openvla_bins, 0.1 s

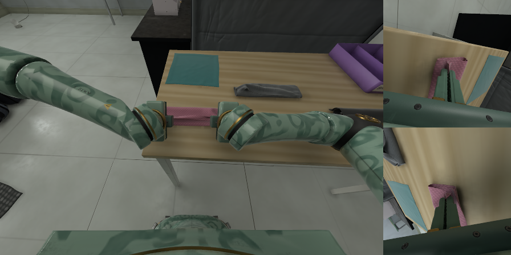R 99 -30 465, 0 -15 99, -4 99 15, 2. L -97 -33 468, 1 -15 99, 1 -99 -15, 3. Base. Head 0 57. Camera 400, 0 -54 -84

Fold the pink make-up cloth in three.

129 129 127 130 129 127 0 128 129 127 130 128 128 12 128 128 128 128 128
